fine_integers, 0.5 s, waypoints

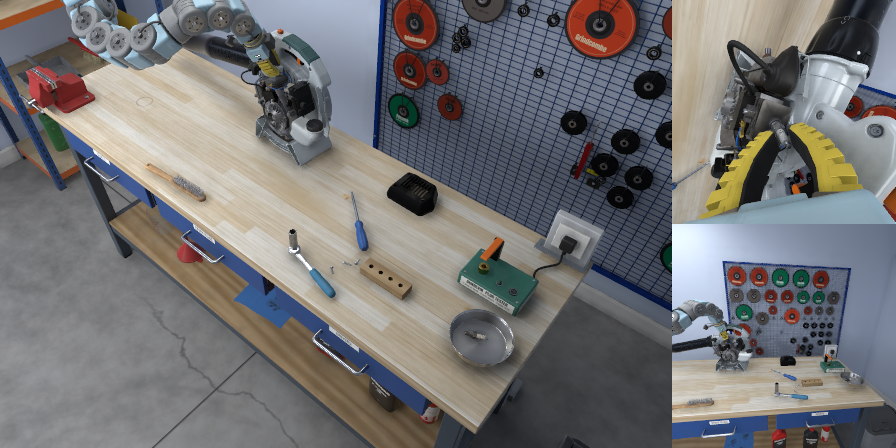R 482 428 271, -3 46 -89, -73 60 34, 15. Base. Camera 1727 -373 1150, -53 44 -73, 65 76 -1
48186,42799,27086,-11570,26629,6702,1515,0,0,0

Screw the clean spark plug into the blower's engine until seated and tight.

48191,42783,27095,-7895,28524,7184,32,36,4,1
